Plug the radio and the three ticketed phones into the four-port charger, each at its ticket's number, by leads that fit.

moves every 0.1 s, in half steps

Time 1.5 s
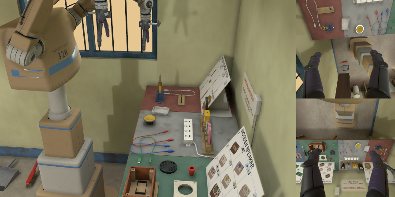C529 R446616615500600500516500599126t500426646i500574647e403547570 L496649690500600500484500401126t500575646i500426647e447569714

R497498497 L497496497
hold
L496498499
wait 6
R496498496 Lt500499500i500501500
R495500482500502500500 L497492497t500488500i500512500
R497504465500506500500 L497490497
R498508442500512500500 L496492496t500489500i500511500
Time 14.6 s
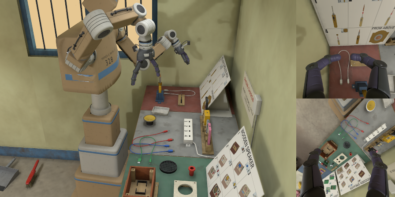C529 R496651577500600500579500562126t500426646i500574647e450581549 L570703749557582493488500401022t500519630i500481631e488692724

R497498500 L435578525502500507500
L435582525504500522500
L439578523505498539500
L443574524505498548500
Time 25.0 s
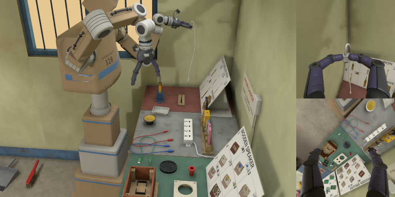C529 R496651577500600500579500562126t500426646i500574647e450581549 L572642760594526522523500403011t500514629i500487630e494687730

hold
hold
hold
hold
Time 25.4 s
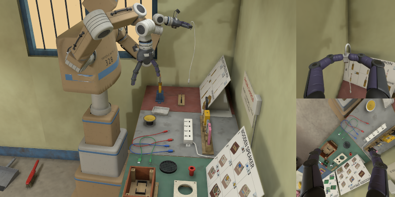C529 R496651577500600500579500562126t500426646i500574647e450581549 L572642760594526522523500403011t500514629i500487630e494687730

hold
hold
hold
hold
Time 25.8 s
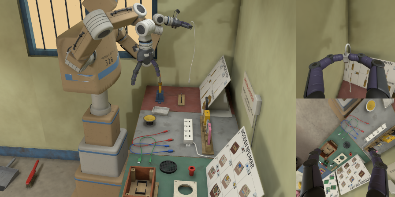C529 R496651577500600500579500562126t500426646i500574647e450581549 L572642760594526522523500403011t500514629i500487630e494687730

hold
hold
hold
hold
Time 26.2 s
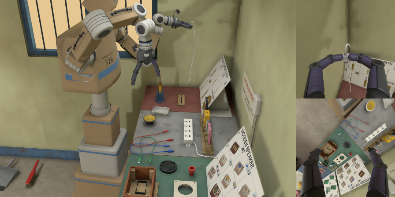C529 R496651577500600500579500562126t500426646i500574647e450581549 L572642760594526522523500403011t500514629i500487630e494687730

B500498500
B498491501
B495483503
B493475504
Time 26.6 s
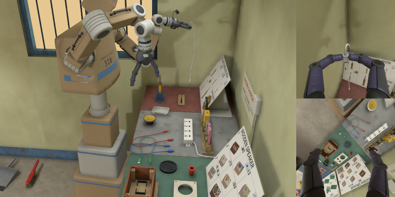C529 R495651573500600500578500562126t500426646i500574647e448581545 L570642756594526523524500403011t500514629i500487630e492687727

B491467504
B490460505
B488454507
B486449507
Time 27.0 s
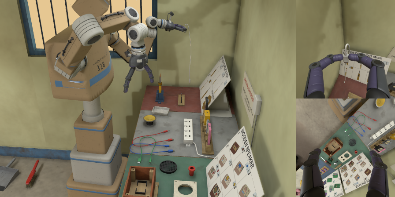C529 R489651560500600500577500563126t500426646i500574647e442581530 L561642744593526524525500403011t500514629i500487630e483687712

B485445507
B485442508
B485440509
B484440508
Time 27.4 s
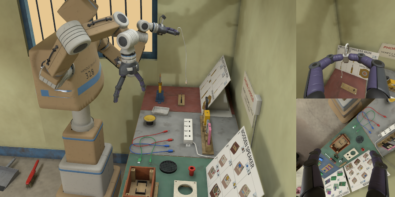C529 R479651535500600500576500565126t500426646i500574647e434581508 L546641721593526527528500404011t500514629i500487630e470687691

B484441508
B484441508
B485443508
B486448507
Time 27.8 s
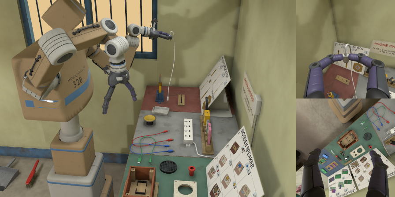C529 R470651514500600500574500567126t500426646i500574647e426581485 L533641701592526529530500405011t500514629i500487630e458687669

B488454506
B489459506
B491466505
L497498506 B493474504
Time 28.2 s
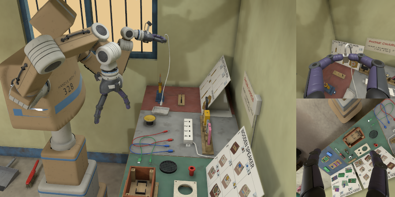C529 R465652499500600500573500568126t500426646i500574647e421581469 L524641687592526530531500405011t500514629i500487630e450687653

B495483502
B497490501
hold
hold
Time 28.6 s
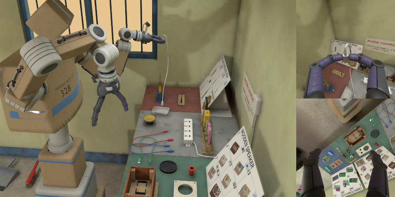C529 R464651496500600500573500569126t500426646i500574647e420581464 L523641685591526531532500405011t500514629i500487630e447687648

hold
hold
hold
hold
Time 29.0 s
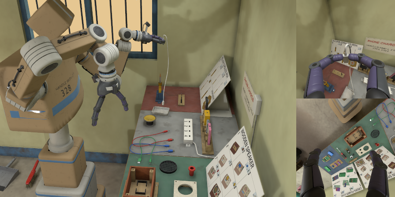C529 R464651497500600500573500569126t500426646i500574647e420581464 L523641685592526531532500405011t500514629i500487630e447687648

hold
hold
hold
R497504500e503508503 L497504500e496508510
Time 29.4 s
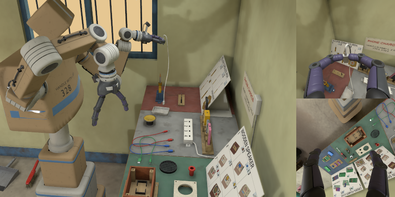C529 R464651497500600500573500569126t500426646i500574647e420581464 L523641685592526531532500405011t500514629i500487630e447687648

R497520500e503522503 L497518500e494524519
R496536499e504538501 L497534500e493540523
R497546500e506546500 L497546500e491548519
R497550500e507548498 L497548500e489550515
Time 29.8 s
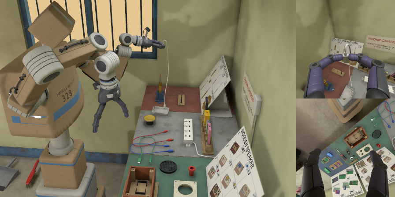C529 R464659497500600500573500569126t500426646i500574647e420588464 L523649685591526531532500405011t500514629i500487630e446695652

R497546500e506546500 L497544500e492546515
R497532500e502538504 L497532500e501538520
R497516500e499526507 L496516499e504524522
Le502506515
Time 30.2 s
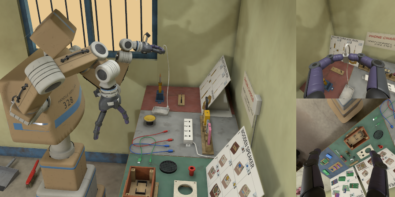C529 R464666497500600500573500569126t500426646i500574647e420596464 L523656685592526531532500405011t500514629i500487630e445703655

L496496502
hold
hold
hold
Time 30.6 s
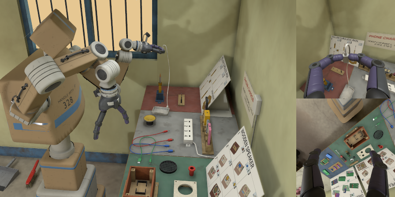C529 R464666497500600500573500569126t500426646i500574647e420596464 L523656685592526531532500405011t500514629i500487630e445702656

hold
hold
hold
hold
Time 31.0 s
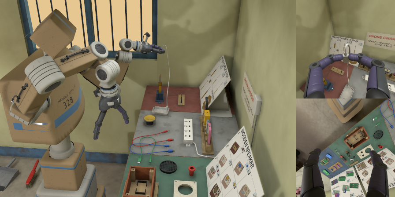C529 R464666497500600500573500569126t500426646i500574647e420596464 L523656685592526531532500405011t500514629i500487630e445703656

hold
hold
hold
hold
